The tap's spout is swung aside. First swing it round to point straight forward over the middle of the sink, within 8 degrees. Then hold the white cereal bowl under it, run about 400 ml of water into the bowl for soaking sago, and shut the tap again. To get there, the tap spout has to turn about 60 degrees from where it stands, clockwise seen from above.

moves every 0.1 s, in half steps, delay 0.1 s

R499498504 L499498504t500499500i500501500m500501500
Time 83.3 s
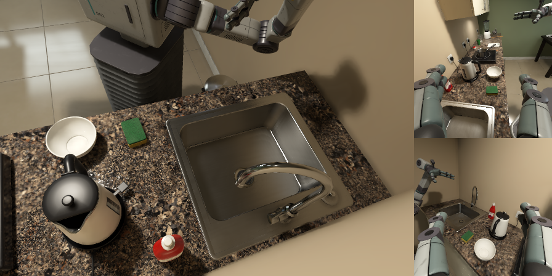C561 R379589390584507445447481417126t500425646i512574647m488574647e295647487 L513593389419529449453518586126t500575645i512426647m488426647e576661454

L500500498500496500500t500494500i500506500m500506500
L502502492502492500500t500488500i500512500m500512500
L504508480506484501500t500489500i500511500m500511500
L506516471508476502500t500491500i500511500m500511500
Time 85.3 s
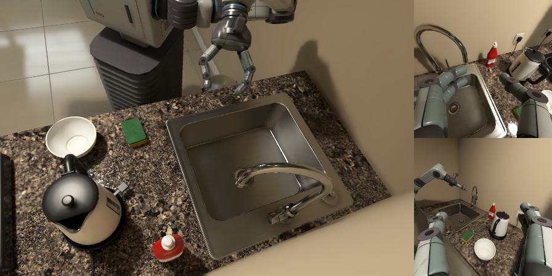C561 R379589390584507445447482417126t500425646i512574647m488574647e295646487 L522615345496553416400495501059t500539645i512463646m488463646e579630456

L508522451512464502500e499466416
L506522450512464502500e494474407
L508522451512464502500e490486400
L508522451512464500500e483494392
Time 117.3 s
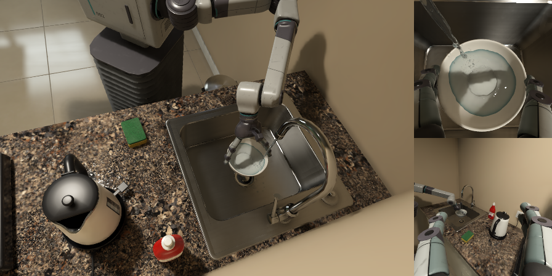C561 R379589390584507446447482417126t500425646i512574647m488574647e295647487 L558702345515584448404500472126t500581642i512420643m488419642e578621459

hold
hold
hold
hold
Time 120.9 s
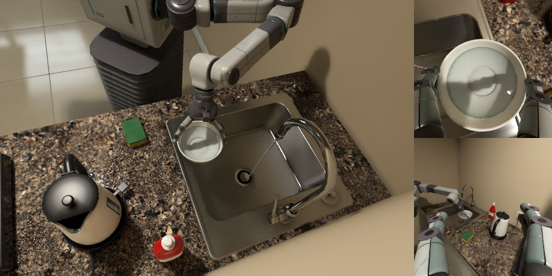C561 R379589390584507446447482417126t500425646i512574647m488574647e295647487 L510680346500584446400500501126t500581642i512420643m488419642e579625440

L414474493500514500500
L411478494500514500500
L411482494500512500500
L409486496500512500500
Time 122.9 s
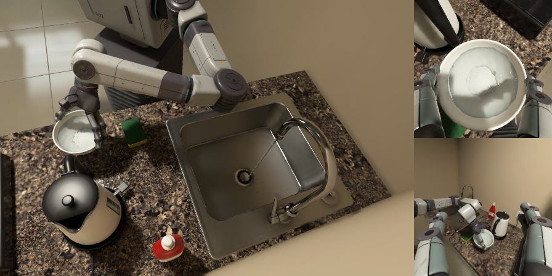C561 R378589390584507446447482417126t500425646i512574647m488574647e295647487 L418676347472584453414500552126t500581642i512420643m488419642e526647370

L470534508500508500500
L482536507
L495532505
L499530504
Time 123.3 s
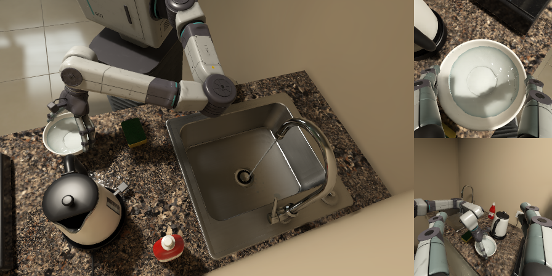C561 R378589390584507446447482417126t500425646i512574647m488574647e295647487 L412684348470584455417500555126t500581642i512420643m488419642e522650369

L502524502
L502518502
L502506502
hold
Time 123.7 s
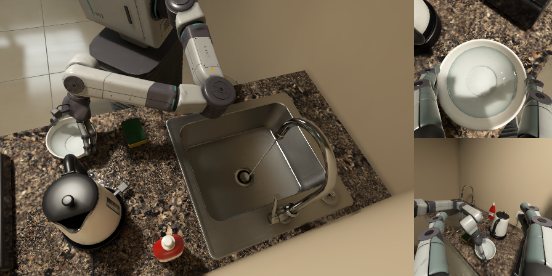C561 R378589390584507446447482417126t500425646i512574647m488574647e295647487 L412689348469584455417500555126t500581642i512420643m488419642e523652370

hold
hold
hold
hold
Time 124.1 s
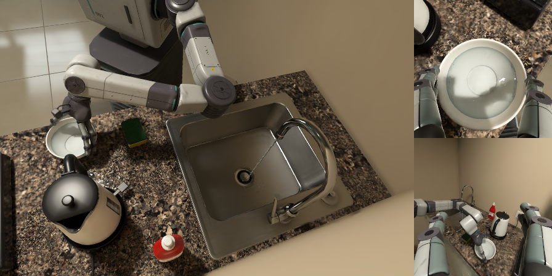C561 R378589390584507446447482417126t500425646i512574647m488574647e295647487 L412689348469584455417499555126t500581642i512420643m488419642e523652370

hold
hold
L502500502t500481507i500515506m500516507
Lt500495503i500504502m500505503
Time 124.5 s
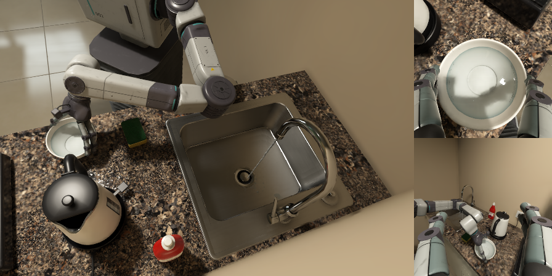C561 R378589390584507446447482417126t500425646i512574647m488574647e295647487 L412689348469584455417499555126t500581642i512420643m488419642e523652370

L502498502t500501500i500499500m500499500
Lt500501499i500499499m500500499
Lt500501499i500498499m500499499
L502496502i500498498m500499498
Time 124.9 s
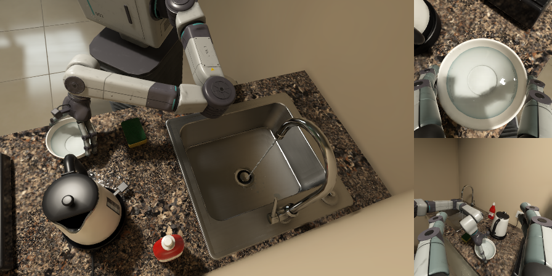C561 R378589390584507446447482417126t500425646i512574647m488574647e295647487 L412689348470584455417499555126t500584641i512418642m488416641e523652370

L503486505t500506495i500494495m500494495
L505474507t500511492i500491493m500489493
L506460509t500508494m500491495
L506452509m500497498
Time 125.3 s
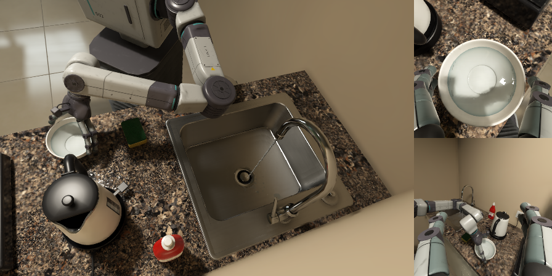C561 R378589390584507446447482417126t500425646i512574647m488574647e295647487 L412686349470584455417500555126t500592635i512411637m488408635e523650369

L506456509m500501500
L505468507
L503480505
hold
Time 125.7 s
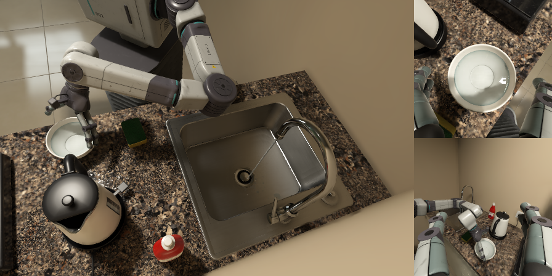C561 R378589390584507446447482417126t500425646i512574647m488574647e295647487 L413679350470584455417500555126t500593633i512408635m488408635e523648369

hold
hold
hold
L504498501
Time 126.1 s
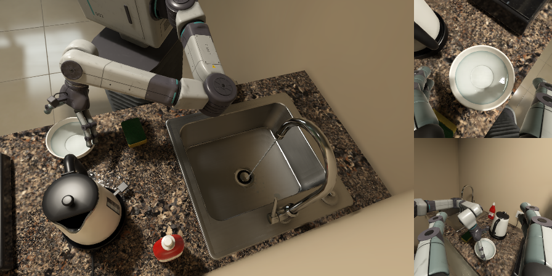C561 R378589390584507446447482417126t500425646i512574647m488574647e295647487 L413678350470584455417500555126t500593633i512408635m488408634e523648369

hold
hold
hold
hold
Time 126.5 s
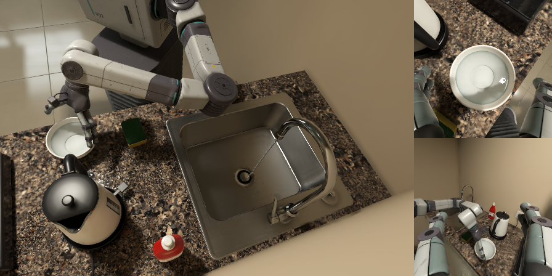C561 R378589390584507446447482417126t500425646i512574647m488574647e295647487 L413678350470584455417500555126t500593633i512408635m488408634e523648369

hold
hold
hold
L516492499498496500500t500495504i500505503m500505504e512490502
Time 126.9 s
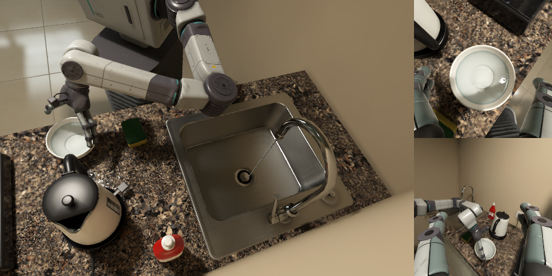C561 R378589390584507446447482417126t500425646i512574647m488574647e295647487 L413678350470584455417500555126t500593633i512408635m488408634e523648369

L533486497496492501500
L559476492495484503500t500495504i500505504m500505504
L578470487493478503500t500495504i500503503m500505504
L593466484491474502500t500494504i500503503m500505504
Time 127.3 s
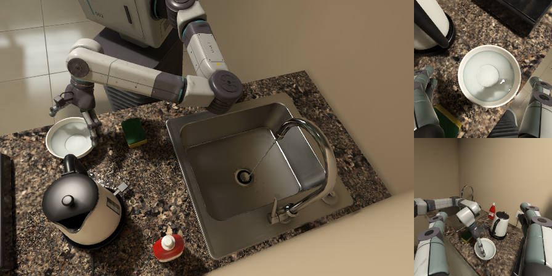C561 R378589390584507446447482417126t500425646i512574647m488574647e295647487 L422675349472582450413500548126t500588637i512413638m488413639e532645372

L599468483491472502500t500494504i500505504m500506504
L604470482491470502500t500494504i500506504m500507504
L604474482492468500500t500495503i500507504m500507504
L602476482492468500500t500495502i500507504m500506503
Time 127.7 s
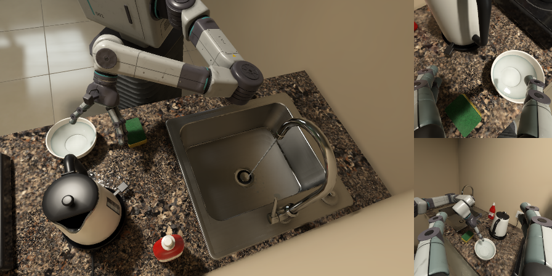C561 R378589390584507446447482417126t500425646i512574647m488574647e295647487 L442669344482578441405501530126t500581642i512418642m488420643e547641381

L604478480492468500500t500496502i500507504m500506503
L606482479492470500500i500506503m500505502
L604486480492470498500i500507501m500505501
L604488480492468498500t500497501i500506500m500506500
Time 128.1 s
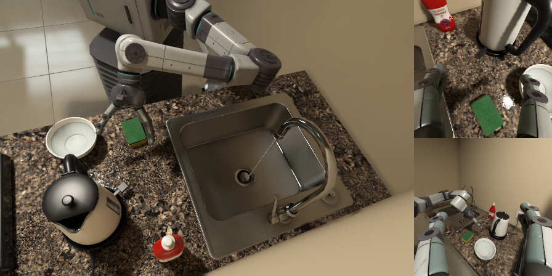C561 R378589390584507446447482417126t500425646i512574647m488574647e295647487 L464666340495575434400501508126t500577645i512426647m488427647e560637394

L604490480494468499500t500496501i500504500
L604492480494468499500t500495501i500504500m500504500
L606494479494468499500t500495500i500505500m500505500
L604498478494470499500t500496500m500505500
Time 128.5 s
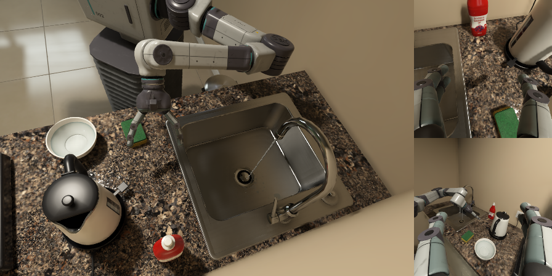C561 R379589390584507446447482417126t500425646i512574647m488574647e295647487 L486664335511572431401502486121t500571646i512433647m488433647e569634407

L607500477494468499500t500496500i500504500m500505500
L602502480496468499500t500496500i500504500m500504500
L602502478496468497500i500504500m500504500e515494536
L604502478495468497500t500497500i500504500m500505500e512498533
